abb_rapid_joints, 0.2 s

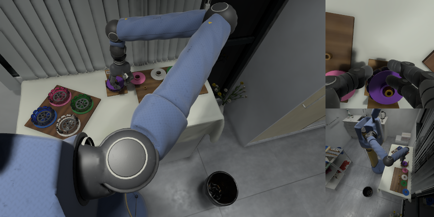R joints 99 42 -113 117 -70 -1 61, 662 -198 1019, 0 5 -100, -20 98 5, 25, tips 0 -24 177, 15 23 178, -15 23 178. Torso joints 857. Base. Camera -48 -267 1908, 50 -14 -86, -16 -99 7
MoveAbsJ [98.7,42.2,-112.9,116.5,-69.5,-1.1,61.4], vmax, fine, tool0;
g_MoveTo 24.5;
Set_thumb [0.0,-24.2,176.6];
Set_index [15.2,23.0,178.2];
Set_middle [-15.2,22.7,177.8];
Set_torso [856.8];
Set_base [0.0,0.0,0.0];

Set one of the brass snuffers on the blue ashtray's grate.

MoveAbsJ [99.2,46.9,-114.4,114.1,-70.1,-0.8,52.3], vmax, fine, tool0;
g_MoveTo 24.7;
Set_thumb [0.0,-24.2,176.5];
Set_index [15.2,23.5,178.2];
Set_middle [-15.2,22.8,177.8];
Set_torso [862.2];
